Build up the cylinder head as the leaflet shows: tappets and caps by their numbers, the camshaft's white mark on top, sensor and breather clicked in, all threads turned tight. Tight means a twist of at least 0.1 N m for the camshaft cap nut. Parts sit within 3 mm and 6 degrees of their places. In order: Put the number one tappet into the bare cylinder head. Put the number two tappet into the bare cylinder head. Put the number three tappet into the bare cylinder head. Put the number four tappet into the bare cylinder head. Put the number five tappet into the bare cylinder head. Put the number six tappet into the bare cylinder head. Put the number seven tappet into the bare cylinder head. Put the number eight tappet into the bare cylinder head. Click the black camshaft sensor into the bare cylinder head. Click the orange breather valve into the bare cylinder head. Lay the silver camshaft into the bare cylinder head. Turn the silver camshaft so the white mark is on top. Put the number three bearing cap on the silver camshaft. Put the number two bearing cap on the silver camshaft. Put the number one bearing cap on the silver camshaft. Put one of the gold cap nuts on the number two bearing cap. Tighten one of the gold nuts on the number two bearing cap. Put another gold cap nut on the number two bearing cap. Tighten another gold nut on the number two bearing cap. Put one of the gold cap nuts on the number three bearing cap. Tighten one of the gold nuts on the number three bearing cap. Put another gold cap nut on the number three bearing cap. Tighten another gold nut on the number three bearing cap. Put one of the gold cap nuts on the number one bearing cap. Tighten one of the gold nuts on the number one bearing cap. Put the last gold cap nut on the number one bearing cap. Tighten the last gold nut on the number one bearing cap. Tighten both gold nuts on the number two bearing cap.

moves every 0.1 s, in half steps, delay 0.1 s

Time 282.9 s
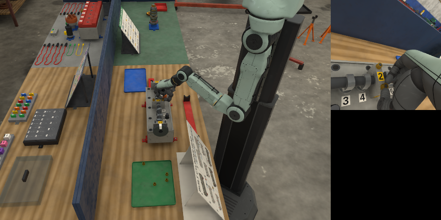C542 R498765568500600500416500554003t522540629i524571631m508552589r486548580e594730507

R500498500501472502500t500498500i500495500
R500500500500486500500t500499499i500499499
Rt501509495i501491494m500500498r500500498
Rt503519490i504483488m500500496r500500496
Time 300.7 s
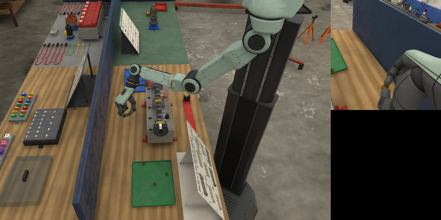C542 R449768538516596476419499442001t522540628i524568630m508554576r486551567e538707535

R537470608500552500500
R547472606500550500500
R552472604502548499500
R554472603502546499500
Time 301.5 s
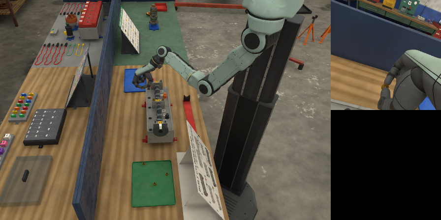C542 R467755586495596472401499515001t522540628i524568630m508554576r486551567e560717542

R553490600502552499500
R547504589502552499500
R539520575502550499500
R526536546501536497500
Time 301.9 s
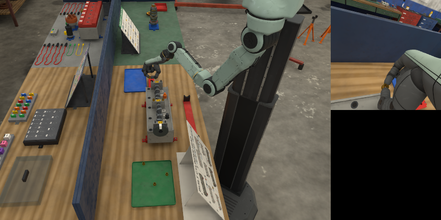C542 R477753608485596476415499552001t522540628i524568630m508554576r486551567e566718544

R511544517501520497500
R501532502502508499500
R497514499
R499504498
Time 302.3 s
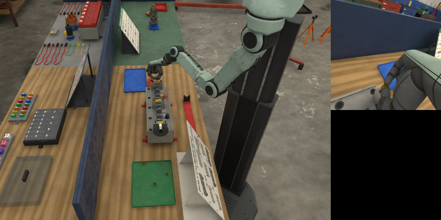C542 R481760614481596479426500567001t522540628i524568630m508554576r486551567e569720542

hold
hold
R499502498504500499500
R497504497507500495500
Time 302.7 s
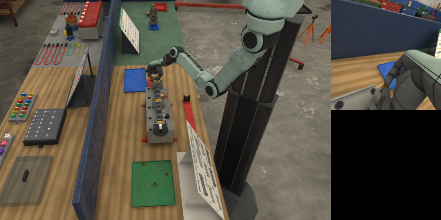C542 R481760614481596480426500567001t522540628i524568630m508554576r486551567e569720541

R497508497507500495500
R499512498
R501516497
R500514500
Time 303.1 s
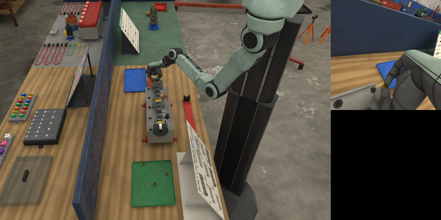C542 R480763614484597484426499567001t522540628i524568630m508554576r486551567e568720540

R500510500
hold
hold
hold
Rt502507497i502493496
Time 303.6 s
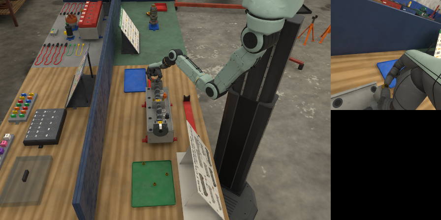C542 R480764614484597483426499567001t522541628i525568631m508554576r486551567e569721540

Rt501503499i501497499
Rt500499500i500501500
R499500498502500499500
R499500498507500495500t500499500
R499498498509500490500t500499500i500501500
R499498498513502484500t500497500i500502500
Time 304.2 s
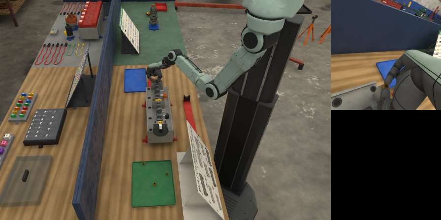C542 R480764614486598487426499567003t522539629i524570631m508554576r486551567e568721539

R499498498519500482500t500496500i499504500
R499500498517500483500t500497500
R501498502512500487500t500499500i499503500m500499505r500498505
R509498512t500502500m500498508r500499506
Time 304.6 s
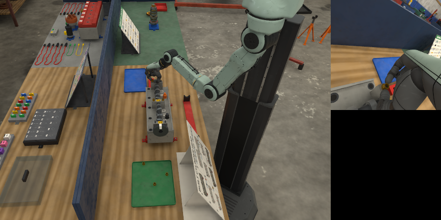C542 R481764614498600498426500568009t522536629i524574631m508554576r486551567e566721537

R517500521m500498509r500499506
R507500523m500500507r500499507
R489498515m500501505r500499506
R470500488502500499500m500500503r500499505
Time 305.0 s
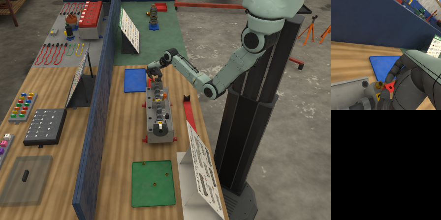C542 R482764618499600499426500567006t522538629i524575631m508552586r487549576e566720539

R461502459m500500503
R483500451t503501500
R511500455t509502499m500501501r500500501
R532504494t506503499
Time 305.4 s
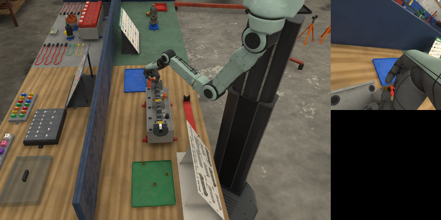C542 R479764612500600500426500567008t520537629i524575631m508552589r487549579e565720537

R541502534t501501500
R522502552
R492502541
R463498503i500499499
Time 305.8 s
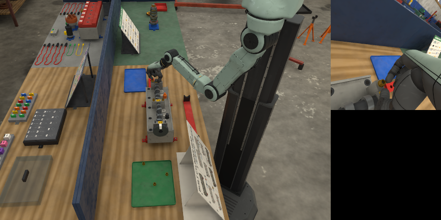C542 R483764617500600500426500567007t523538629i523575631m508552589r486549580e567721537

R453498462
R482500447
R510502453
R534502494t506503498
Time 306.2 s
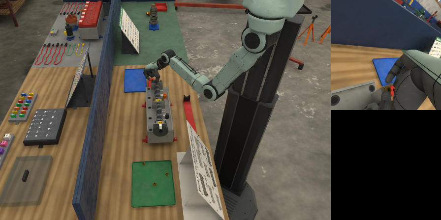C542 R479764612500600500426500567008t520537629i524575630m508552589r486549580e565720537

R541502534t501501499
R520502552
R490500542t499500500
R465498503
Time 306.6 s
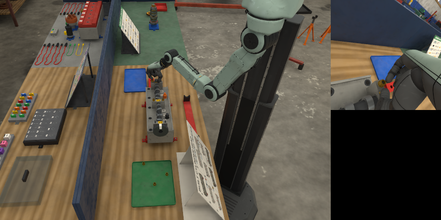C542 R483765617500600500426500567007t523538628i524576631m508553589r486549580e567721537

R458500462
R482500447
R509502452
R533502492t507503499
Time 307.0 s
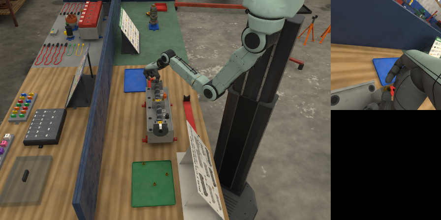C542 R479764612500600500426500567008t520537629i524575630m508553589r486549580e565720537

R541500534t502501500
R521500554t500500501
R493502543t499500500
R465498503
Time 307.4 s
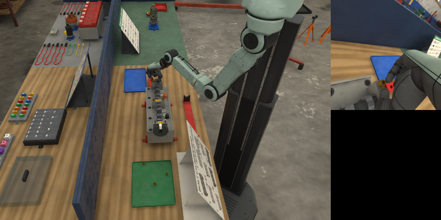C542 R483765617500600500426500567007t523538629i524576631m508553589r486549580e567721537

R455498461
R482500447
R506502448
R513502472t506503499
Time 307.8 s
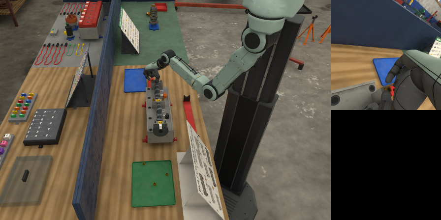C542 R479764612500600500426500567008t521537629i524575630m508553589r486549580e565720537

Rt501501500
hold
Rt499500500
hold
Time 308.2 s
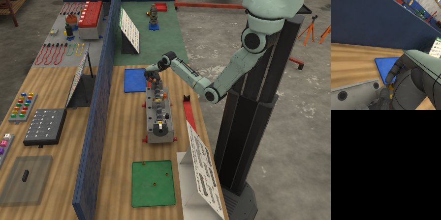C542 R480764609500600500426500567007t523538629i524575630m508553589r486549580e567722534

hold
R524500523
R539500545
R521500554
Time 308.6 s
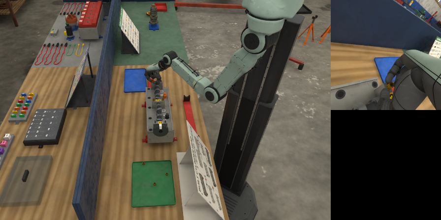C542 R481764611499600500425499567008t522538629i524577631m508553589r486549580e567722534

R490500542
R464498501
R455500461
R482502447
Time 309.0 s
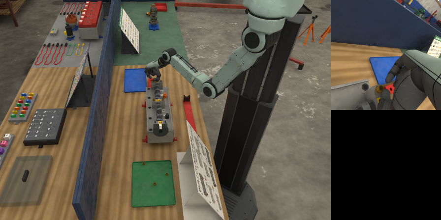C542 R479764617500600500426500568008t517537629i524575630m508553589r486549580e564719539

R509502452
R531502491t508502499
R541500534t502501500
R521500554t500501500
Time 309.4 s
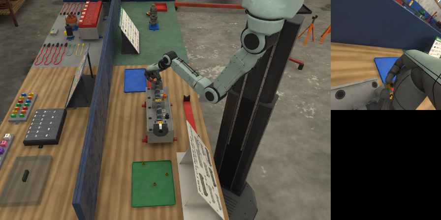C542 R481764611499600500426499567008t523538629i524577631m508553589r486549580e567722534

R493502543t498500500
R465498503
R455500461
R482500447
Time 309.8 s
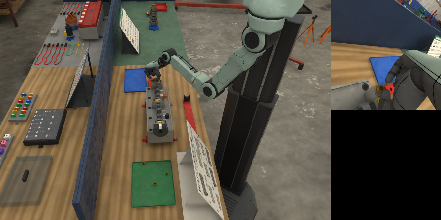C542 R479764618500600500426500567008t517537629i524575630m508553589r486549580e564719539

R511502451t509502500
R534502494t507503499
R541500536t502501500
R521500554
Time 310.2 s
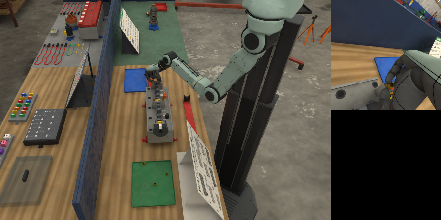C542 R481765611499600500425499567008t523538629i524577631m508553589r486549580e567722534

R493502543t499500500
R465498503
R455498461
R482500447
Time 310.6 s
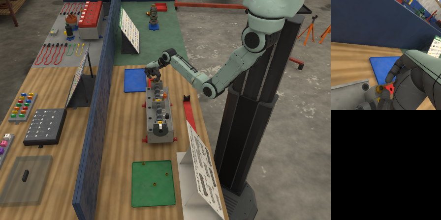C542 R479765617500600500426500568008t517537629i524575630m508553589r486549580e564719539

R510502453
R535502495t506503499
R541500536t501501500
R520500552
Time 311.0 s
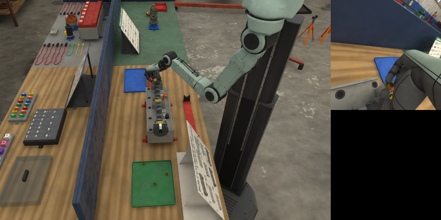C542 R481765611499600500426499567008t523538629i524578631m508553589r486549580e567722534

R490502540t499500500i500496499
R464498501i500499500
R455498461
R482500447
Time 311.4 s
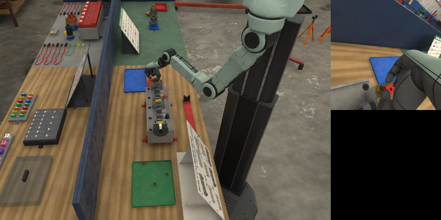C542 R479765617500600500426500568008t517537629i524575631m508553589r486549580e564719539

R512502453
R534502494t506503499
R541502534t501501500
R521500554
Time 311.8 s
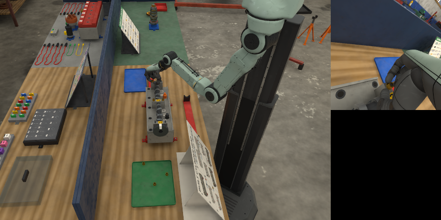C542 R481765611499600500425499567008t523538629i524577631m508553589r486549580e567722534

R494502545
R465498505
R456500463
R482500447
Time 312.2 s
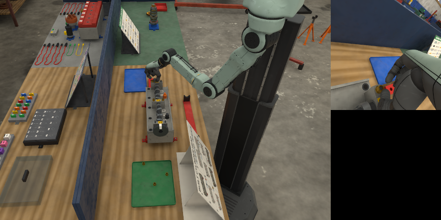C542 R479765618500600500426500567008t518537629i524575631m508553589r486549580e564719539

R511502451
R531502492t507503499
R544500530t501501499
R536500540
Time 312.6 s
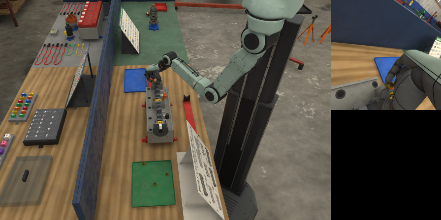C542 R481765611499600500426499567008t523538629i524578632m508553589r486549580e567722534

Rt499500500
R508498505i500497499
R500498496i500499499
R495500498
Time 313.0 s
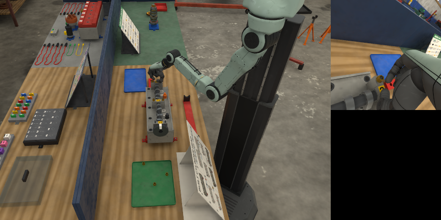C542 R486765616500600500426500567007t523538629i524575631m508553589r486549580e568722536

R482500515
R469498525
R459500499i500500501
R459500464
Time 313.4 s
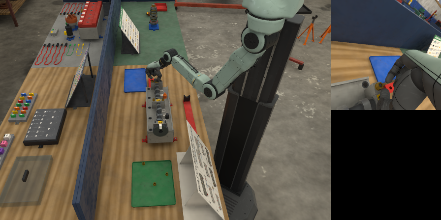C542 R481765618500600500426500567007t522538629i524575630m508553589r486549580e565720539

R483500449
R510500453t509503499
R532504494
R542502538t501501499
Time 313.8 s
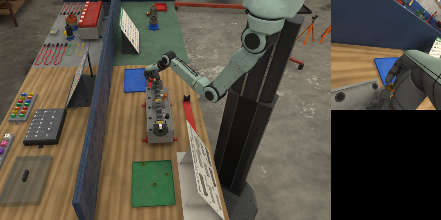C542 R480765610500600501426499567007t523538629i524575631m508553589r486549580e566722535

R521500554t499500500
R492500541i500497498
R464498501i500499499
R455500461
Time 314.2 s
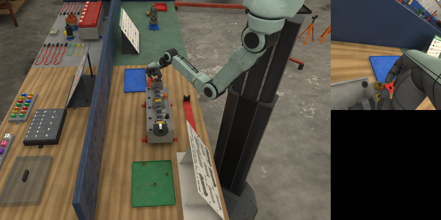C542 R481765619500600500426500567006t522538629i524575631m508553589r486549580e565720539

R482502447
R511502451
R533502492t508503499
R541500534t502501499
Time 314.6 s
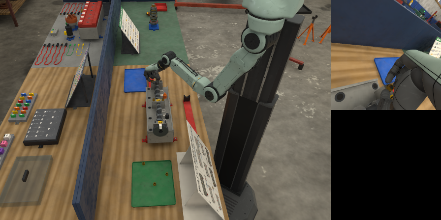C542 R480765610500600500426500567007t521538629i524575630m508553589r486549580e566722535

R521500554
R498502550t499500500
R468498506
R459498464
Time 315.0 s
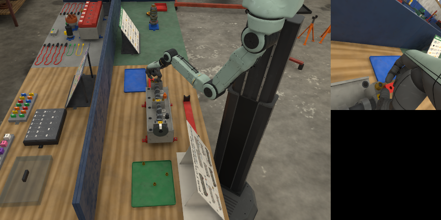C542 R481765619500600500426500567007t523538628i524575631m508553589r486549580e565720539

R482500447t501500500
R509502450t508501500
R531502492t506503499
R541500536t501501500
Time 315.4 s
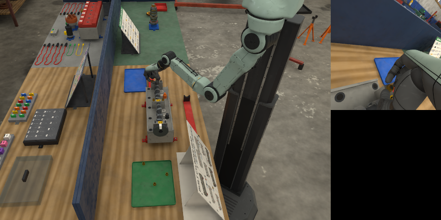C542 R480765610500600501426500567007t522537629i524575631m508553589r486549580e566721535

R521500554
R493500543
R465498503
R455500461
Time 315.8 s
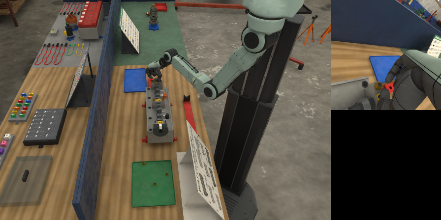C542 R481765619500600500426500567007t523538629i524575631m508553589r486549580e565720539

R482500447
R511502451
R532502488t509502499
R540500532t502501499
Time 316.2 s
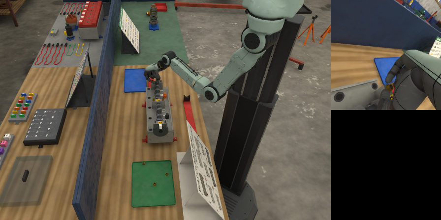C542 R480765610500600500426500567007t522538629i524575631m508553589r486549580e566721535

R520500552
R492502546t499500500i500496499
R465498505
R458498462
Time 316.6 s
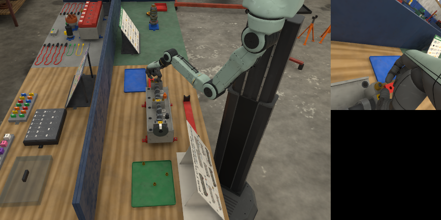C542 R481765619500600500426500567007t523538628i524575631m508553589r486549580e565720539

R481500445
R511502449
R530504482t512501501
R539500530t503501500
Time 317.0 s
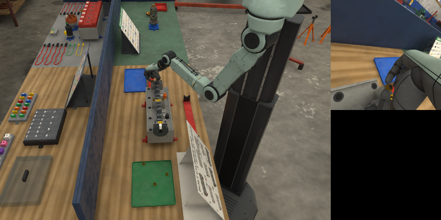C542 R480765611500600500426500567007t522537629i524575631m508553589r486549580e566721535

R522500552t500501500
R503500559t499500500
R497498542
R485498499
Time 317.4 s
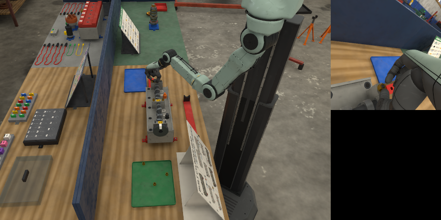C542 R481765618500600500426500567008t523537629i524574631m508553589r486549580e565720538

R482500481i500501500
R487498482
R491500488
R493500492
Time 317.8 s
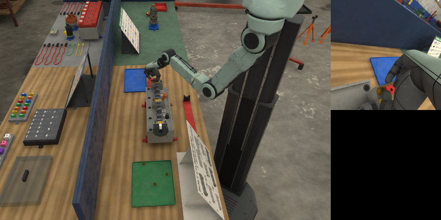C542 R479765617500600501426500568008t517537629i524575631m508553589r486549580e564719539

R492500490t508501499
R481502479t509501499
R477502468t510502499
R492500456t513502499
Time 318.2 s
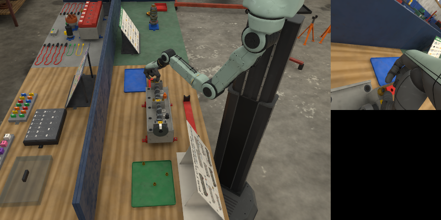C542 R479765617500600501426500567008t514537629i524575631m508553589r486549580e564720539

R509500452t515502499
R519502476t512503499
R525502510t499500500
R519500521t495499501
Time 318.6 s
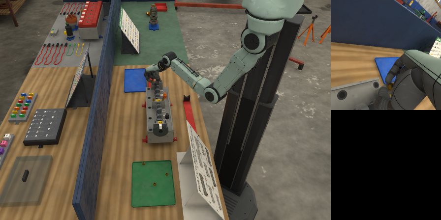C542 R481765610500600501426499567006t529539628i524575631m508553589r486549580e567722534

R513500517
hold
R514498514i498501501
R517498517t499500500
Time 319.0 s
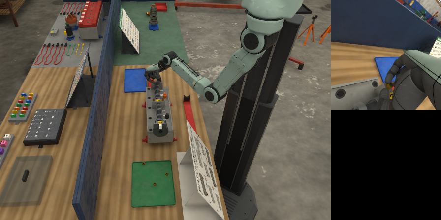C542 R481765610500600500425500566006t523538629i525574630m508553589r486549580e567722534

R525498527
R534500538500504500500i498501501
R527500543
R517498545500502500500i497503502
